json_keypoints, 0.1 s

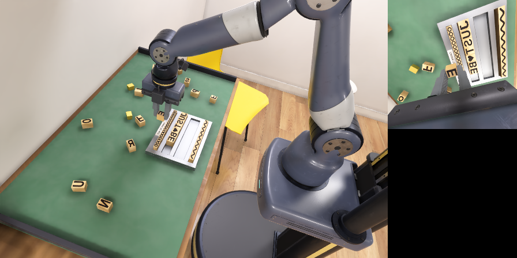R 529 23 93, 0 0 -100, -100 2 0, 23. Base. Camera 351 536 627, 9 -68 -73, -94 -29 15
{"arm": {"points": [529.0, 23.5, 213.0, 550.3, 22.8, 93.0, 507.3, 23.6, 93.1]}, "base": [0.0, 0.0, 0.000]}

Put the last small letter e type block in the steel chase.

{"arm": {"points": [496.5, 64.9, 200.2, 513.0, 64.9, 80.1, 478.9, 65.3, 80.3]}, "base": [0.0, 0.1, 0.000]}
